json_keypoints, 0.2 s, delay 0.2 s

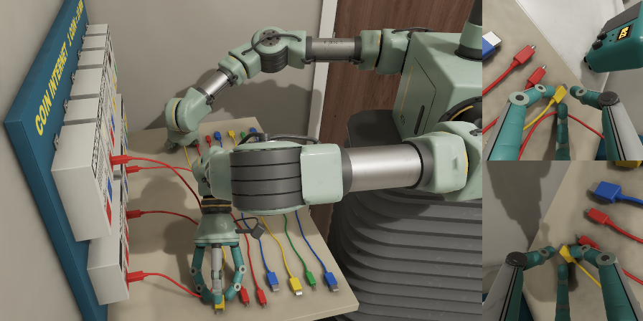R 666 -225 877, 24 -66 -71, -25 66 -71, 28, tips 0 -22 147, 19 10 146, -19 11 146. L 470 302 874, -11 70 -71, -10 70 71, 27, tips 0 22 147, 19 -11 146, -18 -11 147. Base. Camera 377 745 1504, 9 -81 -58, -99 -11 0
{"right": {"points": [636.8, -145.2, 961.8, 672.1, -240.5, 893.6, 660.2, -208.9, 860.0], "thumb": [0.0, -22.2, 146.8], "index": [19.0, 10.1, 146.4], "middle": [-18.8, 11.2, 146.4]}, "left": {"points": [483.4, 217.9, 958.2, 467.9, 318.4, 890.3, 472.8, 285.4, 856.8], "thumb": [0.0, 21.7, 146.6], "index": [18.9, -10.9, 146.4], "middle": [-18.5, -10.8, 146.8]}, "base": [0.0, 0.0, 0.000]}

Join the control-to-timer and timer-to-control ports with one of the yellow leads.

{"right": {"points": [644.9, -141.9, 950.5, 679.5, -234.8, 879.9, 669.3, -207.9, 851.2], "thumb": [0.0, -17.2, 146.8], "index": [18.6, 10.4, 146.2], "middle": [-14.8, 8.2, 146.4]}, "left": {"points": [488.9, 218.6, 950.2, 473.7, 316.0, 879.1, 477.7, 289.3, 852.0], "thumb": [0.0, 16.7, 146.6], "index": [14.9, -8.9, 146.4], "middle": [-14.1, -7.6, 146.6]}, "base": [0.1, -0.1, 0.000]}
